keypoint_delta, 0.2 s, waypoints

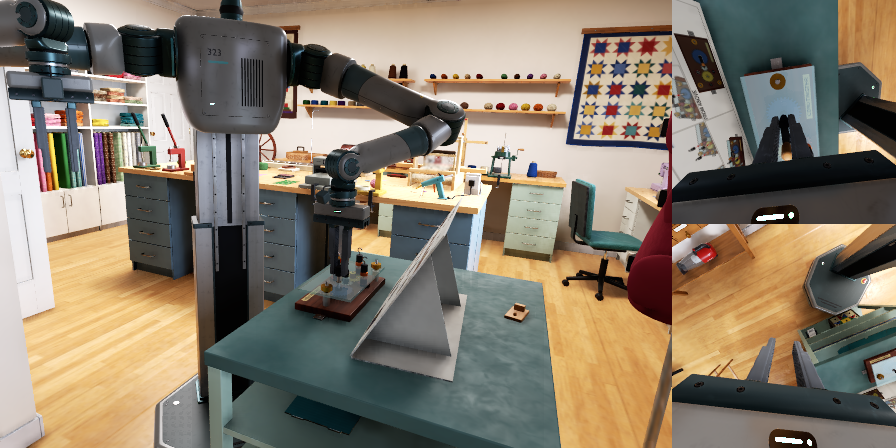R -526 105 811, 0 100 0, 84 0 55, 33. L 23 357 986, 0 100 0, -92 0 40, 17. Base. Camera 442, 1 24 97, 100 -4 0

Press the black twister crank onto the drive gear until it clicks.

R500500500 L500501500516499493485499506 B500500500
